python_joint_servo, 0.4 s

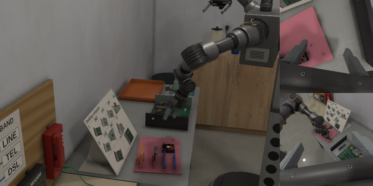R joints 123 30 -67 142 -51 -2 -27, 331 25 667, 26 83 -50, 95 -30 -1, 110. L joints 75 61 -117 118 -46 -45 -61, 427 412 133, 36 13 -92, -23 -94 -23, 82. Torso joints 859. Base. Camera -127 1975 893, 40 -85 -35, -90 -43 1
right.servo_j([2.154, 0.528, -1.170, 2.476, -0.897, -0.034, -0.471])
right.gripper.move(0.110)
left.servo_j([1.303, 1.070, -2.039, 2.054, -0.799, -0.792, -1.070])
left.gripper.move(0.082)
torso.move(0.859)
base.move(0.000, 0.000, 0.000)

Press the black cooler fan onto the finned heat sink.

right.servo_j([2.155, 0.527, -1.170, 2.475, -0.897, -0.033, -0.470])
left.servo_j([1.197, 1.334, -2.021, 2.008, -0.574, -0.664, -0.933])
